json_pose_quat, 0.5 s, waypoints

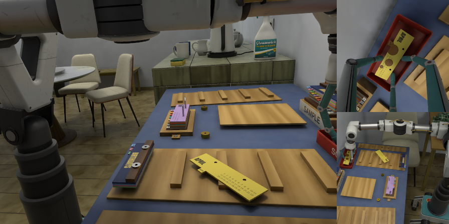R 848 -27 832, 24 4 -97, -96 -15 -24, 62, tips 0 -40 199, 31 19 199, -32 19 199. Camera 606 -539 1084, -27 91 -32, 96 26 -8
{"arm": {"position": [0.848, -0.027, 0.832], "rotation": [0.093, -0.756, 0.643, -0.079], "gripper": 0.062, "thumb": [0.000, -0.040, 0.199], "index": [0.031, 0.019, 0.199], "middle": [-0.032, 0.019, 0.199]}}

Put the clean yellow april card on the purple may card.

{"arm": {"position": [0.792, -0.052, 0.872], "rotation": [0.069, -0.797, 0.596, -0.066], "gripper": 0.071, "thumb": [0.000, -0.042, 0.199], "index": [0.036, 0.021, 0.199], "middle": [-0.036, 0.021, 0.199]}}
